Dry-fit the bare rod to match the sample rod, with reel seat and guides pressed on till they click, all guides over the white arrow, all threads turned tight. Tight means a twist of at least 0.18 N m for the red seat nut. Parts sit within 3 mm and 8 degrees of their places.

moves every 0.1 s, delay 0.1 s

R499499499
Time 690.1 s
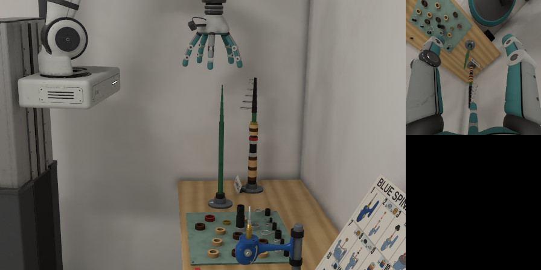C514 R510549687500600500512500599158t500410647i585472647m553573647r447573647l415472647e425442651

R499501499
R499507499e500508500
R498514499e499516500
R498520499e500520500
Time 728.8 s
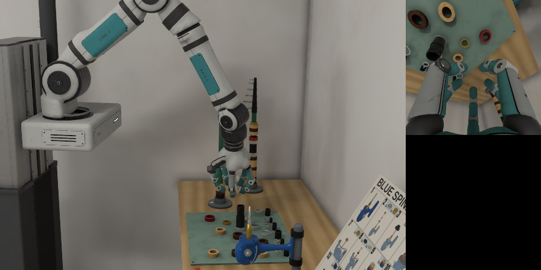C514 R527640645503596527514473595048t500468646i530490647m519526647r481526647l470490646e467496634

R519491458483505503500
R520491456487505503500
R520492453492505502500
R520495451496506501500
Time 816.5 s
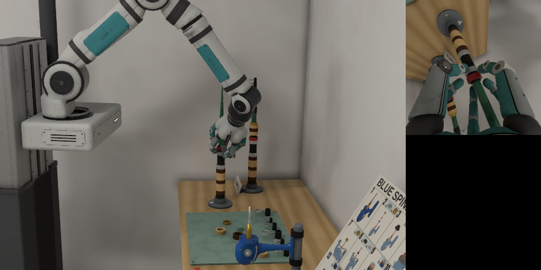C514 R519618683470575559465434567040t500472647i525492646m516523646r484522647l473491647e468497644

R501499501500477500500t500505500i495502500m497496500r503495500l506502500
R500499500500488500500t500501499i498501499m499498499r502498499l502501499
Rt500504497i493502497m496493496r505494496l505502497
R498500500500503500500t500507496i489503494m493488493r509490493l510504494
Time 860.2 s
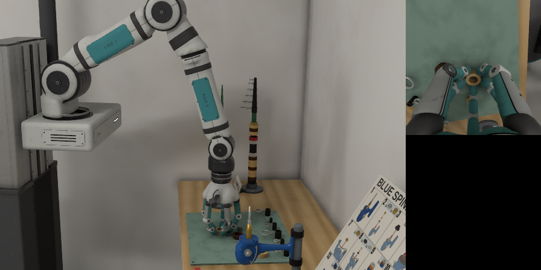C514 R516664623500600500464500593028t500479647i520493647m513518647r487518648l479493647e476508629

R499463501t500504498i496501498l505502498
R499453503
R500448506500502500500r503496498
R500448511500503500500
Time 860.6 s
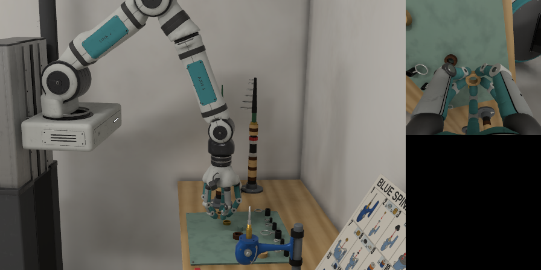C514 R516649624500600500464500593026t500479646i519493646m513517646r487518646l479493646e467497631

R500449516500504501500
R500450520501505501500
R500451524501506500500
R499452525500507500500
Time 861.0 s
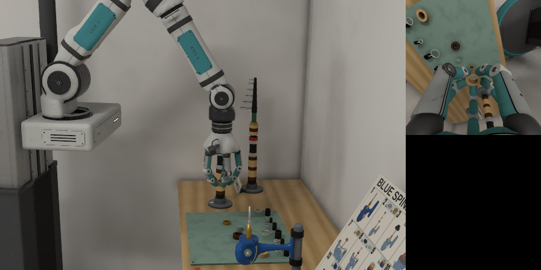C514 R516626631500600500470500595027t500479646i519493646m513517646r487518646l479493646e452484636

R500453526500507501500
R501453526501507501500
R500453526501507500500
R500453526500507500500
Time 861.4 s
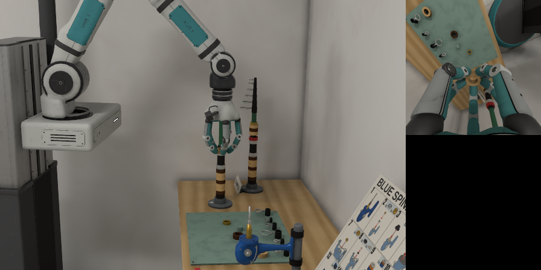C514 R516605643500600500480500598027t500479646i519493646m513517646r487518646l479493646e439476642

R500452525500507501500
R500453525501507501500m496496498l506501497
R500453526501507500500
R500453526500507500500
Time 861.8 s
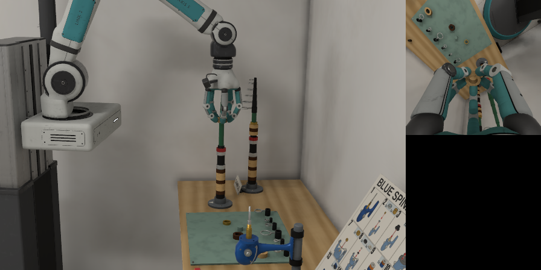C514 R517584655500600500491500600027t500479646i519493646m513517646r487518646l479493646e428472644

R500454527500506500500
R500458530501506501500
R500467537501505501500
R501478541500503500500
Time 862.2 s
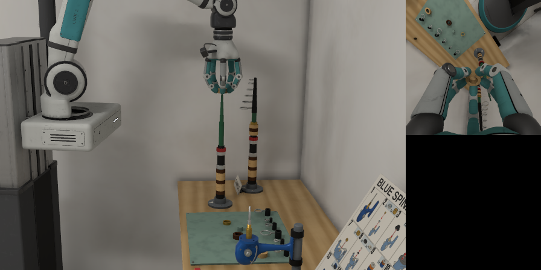C514 R517564668500600500501500600027t500479646i520493646m513517646r487518646l479493646e422471646

R501490536
R500498527501501500500
R499500513
R499499503
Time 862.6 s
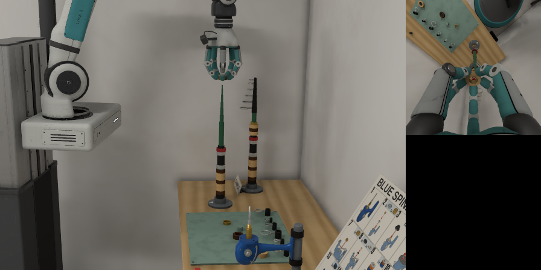C514 R518559684500600499505501600027t500479646i520493646m513517646r487518646l479493646e425472649

hold
hold
R499510499t500503499i497501499m497496498l504501499
R498521498501499500500i498501499r502497499
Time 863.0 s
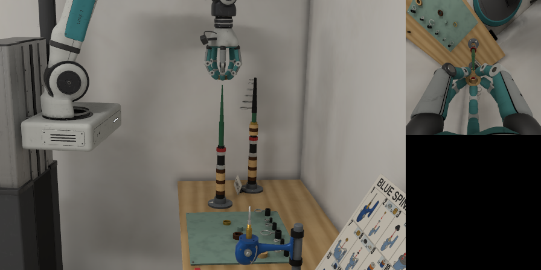C514 R518559685500600500505500600027t500479646i520493646m513517646r487518646l479493646e425472649

R498529497504500500500m497497498r502498499l503501499
R498532497508500500500t500503499i498501499
R498532496512500499500m498497499
R498530496516500499500t500502499i499500500
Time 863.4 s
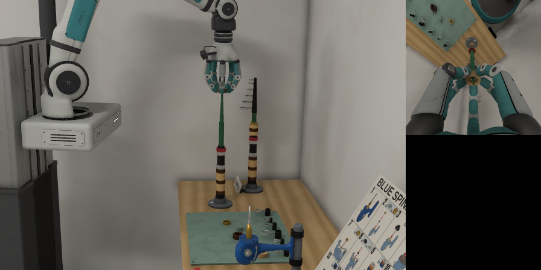C514 R518571685500600506504494600027t500479647i520494646m513517646r487518646l479493647e427472649

R498529496518500499500
R499527495518500499500
R499517495518500499500i498501499r501498499l503501499
R499507495518500499500m497498498
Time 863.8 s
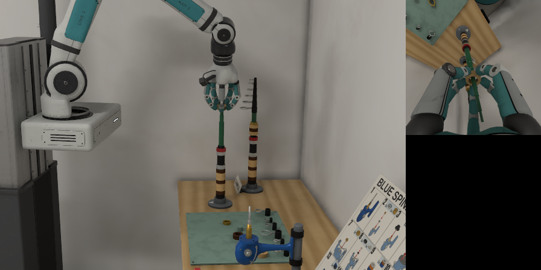C514 R517585684501595531504469595027t500479647i520493647m513517647r487518646l479493646e431473647

R498502495518500499500
R498502496518500499500
R498501496518500499500m498497498
R498501496518500499500
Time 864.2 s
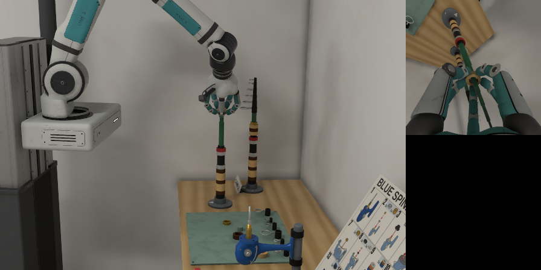C514 R517587683502583556504444583028t500479646i520494646m513518647r487519647l479493647e434474643

R499501496518500499500
R499502496517500499500
R498507497514500500500
R498513498511500500500
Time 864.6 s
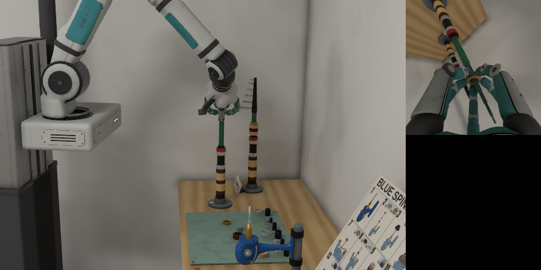C514 R518587683504565576503424565029t500480646i520494646m514519647r486519647l479494647e441477639

R498521498506500500500r503496498l501500499
R499524499i498500499r501498499l501500499
R498525500499500500500m499498500
R498525500496500500500
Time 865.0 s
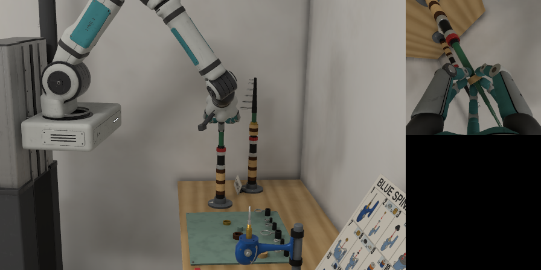C514 R518595682504557582503418557025t500481646i519494646m513517646r487518646l481494646e449482637

R498525500491500500500
R498525501485500501500r503497499
R498522501484500501500
R499518500486500500500i499501500l501501500
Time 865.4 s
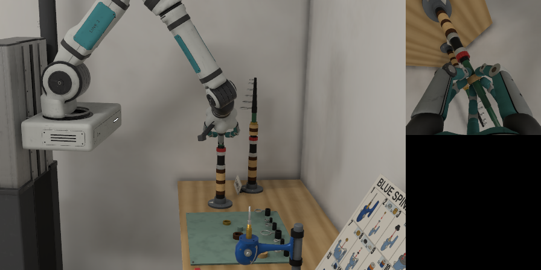C514 R517607682503567574504426567026t500481646i519493646m513517647r486518647l480493646e453484639

R499512499492500500500t500497500i502500500m500501499r501500499l498500500
R499506499497500500500t500491501i508498501m503506500r497504500l493498501
R499503499t500488501i511497501m506509500r495507500l490497501
Ri510497501r495507500
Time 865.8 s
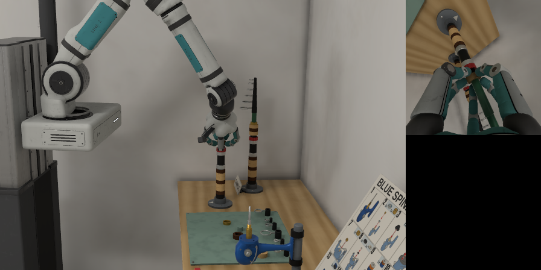C514 R517613682503576564504436576030t500477646i521493646m514518646r486519646l478493646e454484641

hold
hold
R498494490499500500500i501500500
R498491478496500500500
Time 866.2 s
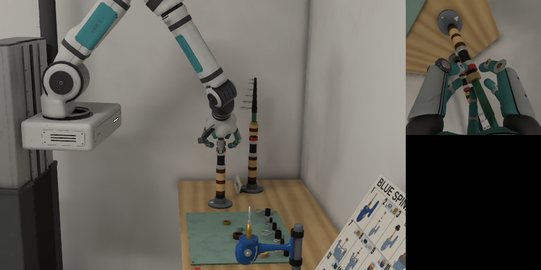C514 R517614682503577564504436576047t500468647i530490647m519525646r481526646l470490647e454485641

R499491466493500500500r501500500
R501495458489501500500
R504506457485502501500
R506516460483502501500
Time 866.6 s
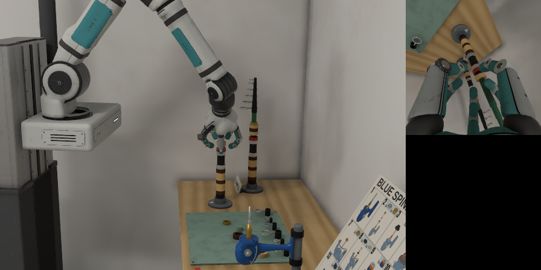C514 R517611668503583556504444583048t500468647i530490647m519526646r481526646l470490647e449482638

R508521463482503501500
R508522463482503502500
R507522463482503502500
R508522463481503501500
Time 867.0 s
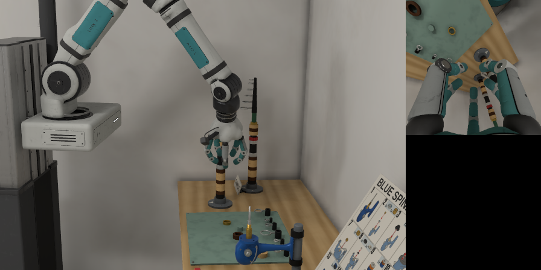C514 R521620651502594533509467594047t500468647i530490647m519526646r482526646l470490647e452484636

R508522463481503501500
R508524462483503502500
R509526460488503501500
R509527458492503500500
